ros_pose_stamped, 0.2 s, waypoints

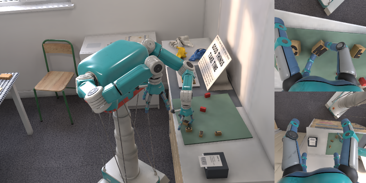R 447 -183 439, -1 0 -100, 0 100 0, 126, tips 0 -73 123, 72 0 123, 0 72 123, -72 0 123. L 408 181 32, 0 4 -100, -100 -6 0, 36, tips 0 24 123, 96 0 108, 0 -25 124, -96 0 109. Base. Camera 1110 -1042 1288, -55 60 -58, 77 63 -8
right_pose: {position: {x: 0.4467, y: -0.1825, z: 0.4386}, orientation: {x: 0.000, y: -1.000, z: -0.001, w: 0.003}}
right_gripper: {position: 0.1261}
right_thumb: {thumb_x: 0.0000, thumb_y: -0.0726, thumb_z: 0.1232}
right_index: {index_x: 0.0724, index_y: 0.0000, index_z: 0.1233}
right_middle: {middle_x: 0.0000, middle_y: 0.0724, middle_z: 0.1233}
right_ring: {ring_x: -0.0724, ring_y: 0.0000, ring_z: 0.1233}
left_pose: {position: {x: 0.4082, y: 0.1812, z: 0.0319}, orientation: {x: -0.727, y: 0.687, z: 0.014, w: 0.015}}
left_gripper: {position: 0.0357}
left_thumb: {thumb_x: 0.0000, thumb_y: 0.0244, thumb_z: 0.1234}
left_index: {index_x: 0.0965, index_y: 0.0000, index_z: 0.1082}
left_middle: {middle_x: 0.0000, middle_y: -0.0247, middle_z: 0.1238}
left_ring: {ring_x: -0.0956, ring_y: 0.0000, ring_z: 0.1091}
base: {forward: 0.0000, left: 0.0000, turn_left: 0.000}

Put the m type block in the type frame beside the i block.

right_pose: {position: {x: 0.4468, y: -0.1827, z: 0.4385}, orientation: {x: 0.000, y: -1.000, z: -0.001, w: 0.003}}
left_pose: {position: {x: 0.4086, y: 0.1803, z: 0.0331}, orientation: {x: -0.727, y: 0.686, z: 0.015, w: 0.016}}
left_gripper: {position: 0.0200}
left_thumb: {thumb_x: 0.0000, thumb_y: 0.0224, thumb_z: 0.1224}
left_index: {index_x: 0.0954, index_y: 0.0000, index_z: 0.1092}
left_middle: {middle_x: 0.0000, middle_y: -0.0207, middle_z: 0.1218}
left_ring: {ring_x: -0.0960, ring_y: 0.0000, ring_z: 0.1088}
base: {forward: 0.0000, left: 0.0002, turn_left: 0.000}
